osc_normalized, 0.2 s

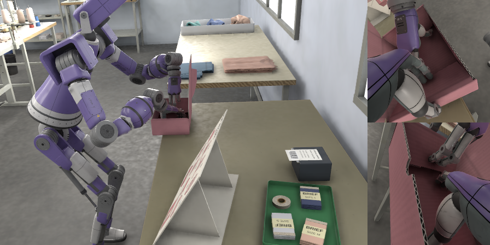R 422 -2 797, 2 2 -100, 57 82 3, 96, tips 15 -37 105, 21 130 107, 4 130 108, -13 131 104. L 433 126 861, -1 21 -98, -6 98 21, 52, tips 15 -13 124, 24 -81 125, 6 -80 125, -10 -40 66. Base. Camera 627 -1618 1579, -8 90 -43, 100 6 -5

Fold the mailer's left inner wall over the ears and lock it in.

[0.000, 0.000, 0.000, 0.000, 0.000, 0.000, -1.00, 0.000, 0.000, 0.000, 0.000, 0.000, 0.000, 0.000, 0.000, 0.000, 0.000, 0.000, 0.000, 0.003, 0.002, -0.006, -0.001, -0.002, -0.007, 0.11, 0.000, -0.022, 0.000, 0.000, 0.023, 0.000, 0.000, 0.021, -0.001, 0.000, 0.000, 0.000, 0.000, 0.000, 0.000]
